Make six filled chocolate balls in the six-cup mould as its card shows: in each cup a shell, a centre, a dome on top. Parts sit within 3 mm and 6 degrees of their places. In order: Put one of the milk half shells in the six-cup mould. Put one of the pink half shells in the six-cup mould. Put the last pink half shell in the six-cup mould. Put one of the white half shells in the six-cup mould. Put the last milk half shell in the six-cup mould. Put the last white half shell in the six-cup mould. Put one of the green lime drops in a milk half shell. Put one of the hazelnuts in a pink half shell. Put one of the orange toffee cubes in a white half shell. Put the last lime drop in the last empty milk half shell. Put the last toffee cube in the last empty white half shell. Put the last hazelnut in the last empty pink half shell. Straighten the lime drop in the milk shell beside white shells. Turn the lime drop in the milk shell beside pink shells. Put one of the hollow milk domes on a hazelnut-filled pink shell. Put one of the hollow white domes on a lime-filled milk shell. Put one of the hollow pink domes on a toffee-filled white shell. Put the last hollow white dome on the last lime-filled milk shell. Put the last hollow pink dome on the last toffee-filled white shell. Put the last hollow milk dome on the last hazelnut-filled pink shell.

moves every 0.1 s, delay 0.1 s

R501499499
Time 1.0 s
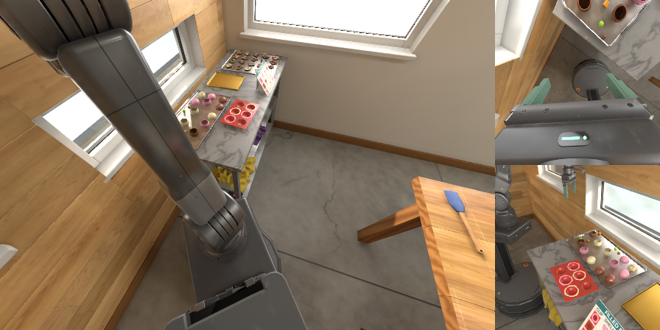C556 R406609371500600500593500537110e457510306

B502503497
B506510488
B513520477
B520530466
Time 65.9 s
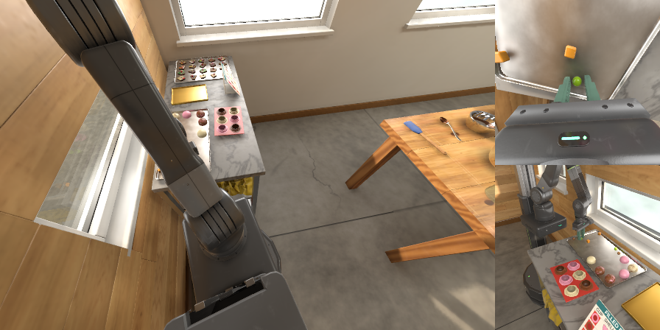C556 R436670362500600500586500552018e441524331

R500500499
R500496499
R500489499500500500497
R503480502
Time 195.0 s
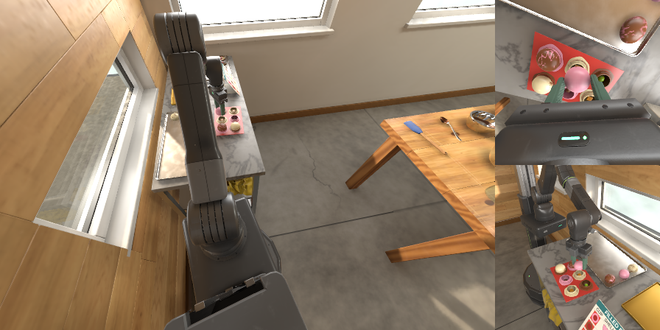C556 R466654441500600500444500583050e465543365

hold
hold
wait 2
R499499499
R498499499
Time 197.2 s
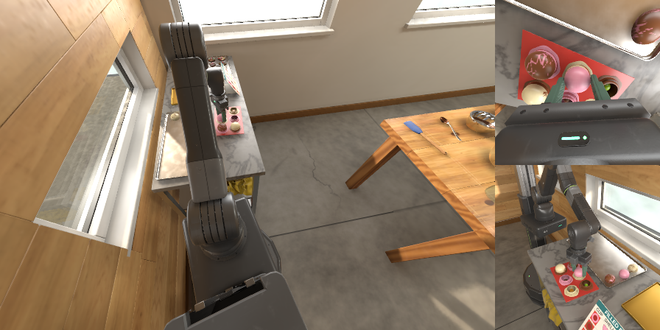C556 R467665441500600499444501583050e464548369

hold
R500501500500499500512
hold
hold
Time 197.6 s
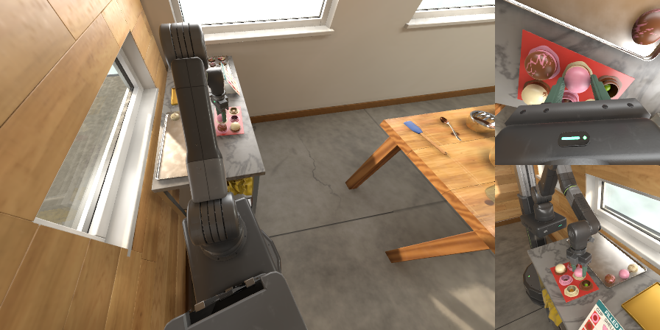C556 R466665441500600499443501582050e464549369

hold
hold
hold
R500495499
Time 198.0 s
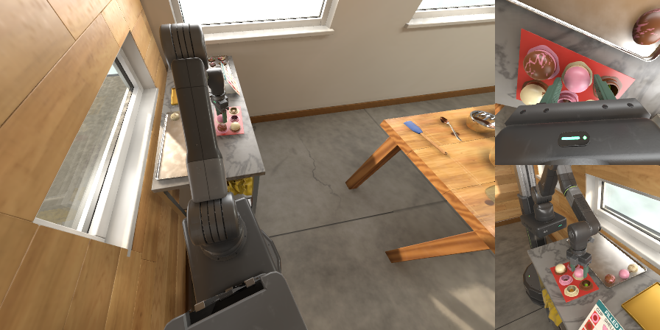C556 R467666441500600499443501582062e464549369

R500489499
R495481499501499500500
R485474501501497500500
R471476503500494500500
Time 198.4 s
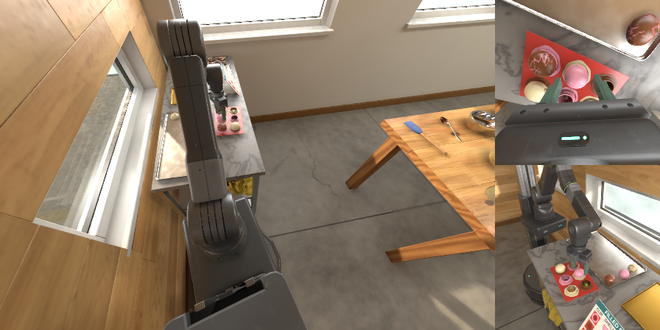C556 R465660441500600500442500582062e464546367

R457486505500492500500
R448494507500491500500
R445497507500490500500
R446499506500489500500
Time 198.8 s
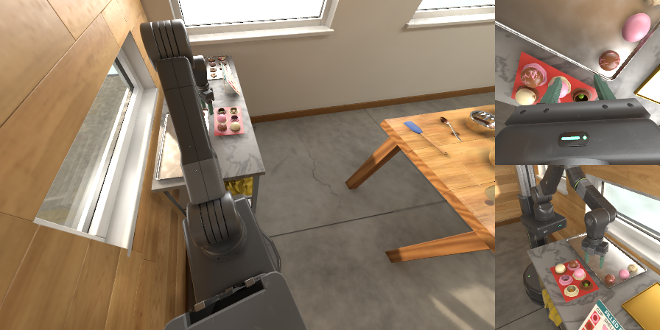C556 R446655444500600500432500574062e456547365

R446499506500490501500
R446500507500490501500
R447499507500490500500
R448500507500490500500
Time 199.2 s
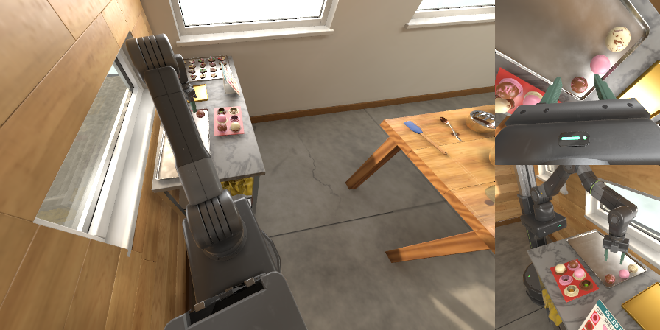C556 R422655448500600500421501562062e444554366

R449502506500490501500
R456506505501491501500
R466511504501493500500
R478513503500496500500
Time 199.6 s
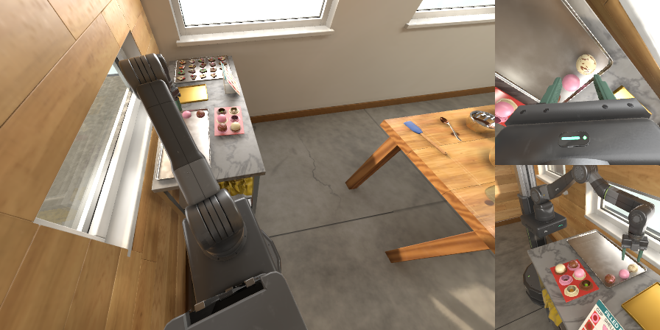C556 R401657450500600500413500550062e432566368

R491513501500498501500
R499508500
R501503499
hold
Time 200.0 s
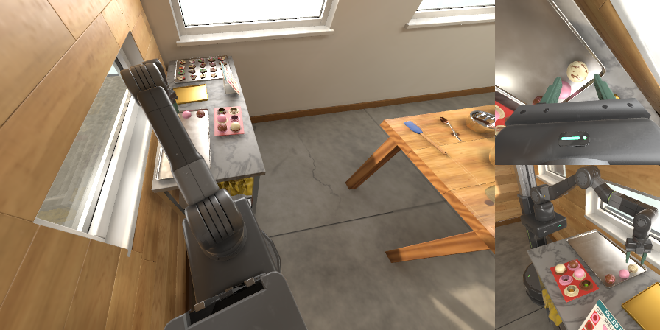C556 R397662451500600500412500547062e429573369

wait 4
R502499500
hold
R501499499
hold
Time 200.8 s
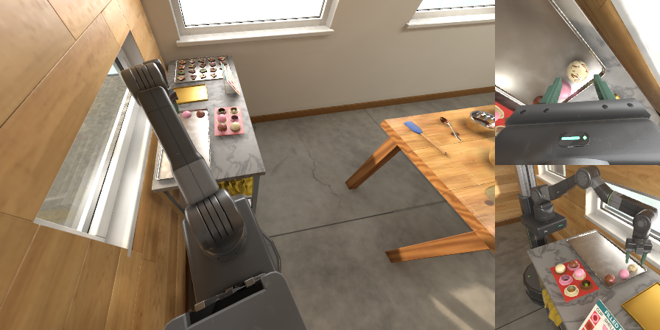C556 R397662451500600500412500548062e429573369

hold
R500504499
R499509498
R500514498
R500515499
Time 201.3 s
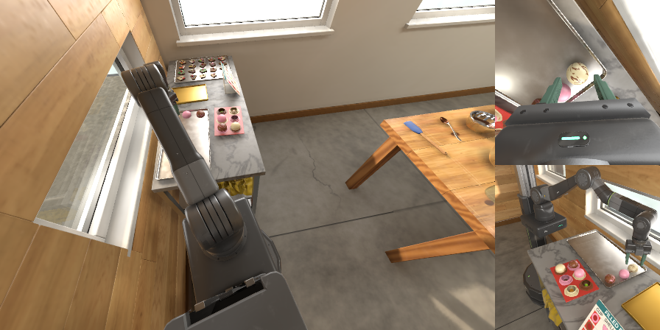C556 R396665451500600500412500548062e428574369

R501514499
R501512499
R501509499
R501506500
